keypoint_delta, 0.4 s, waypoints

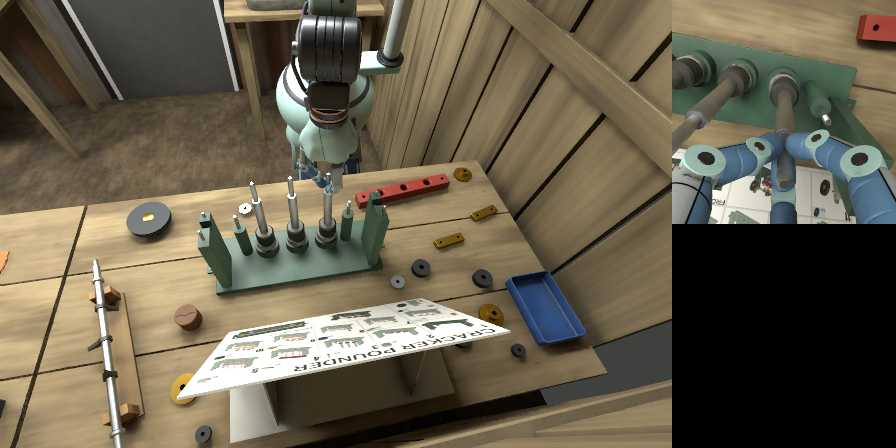R 2 462 414, 1 100 0, 99 0 -15, 4, tips 0 -9 146, 9 5 147, -10 5 146. Base. Camera 685, 3 82 57, 100 -4 0

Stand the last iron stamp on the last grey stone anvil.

R499503500505501499496501501t500514492i483489488m517489488 B500500500
